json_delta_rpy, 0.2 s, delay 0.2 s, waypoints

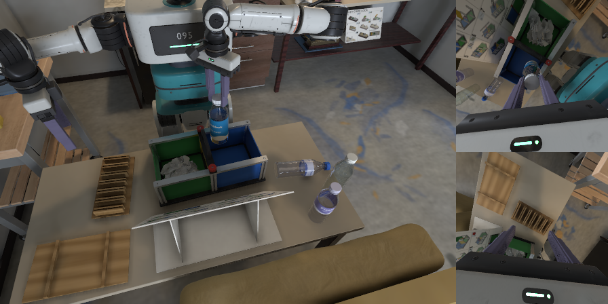R 367 -371 1082, 0 0 -100, -95 -30 0, 90. L 303 76 1086, 0 0 -100, -72 -69 0, 39. Base. Camera 928 -20 1616, -61 13 -79, 19 98 1

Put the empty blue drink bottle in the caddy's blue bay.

{"right": {"position": {"x": -0.3, "y": -0.7, "z": -0.1}, "rotation": {"roll": 0.0, "pitch": 0.1, "yaw": -0.5}}, "left": {"position": {"x": 0.0, "y": -1.4, "z": -74.6}, "rotation": {"roll": 0.0, "pitch": -0.1, "yaw": 0.1}, "grip": 0.26}, "base": {"forward": 0.0, "left": -0.1, "turn_left": 0.0}}
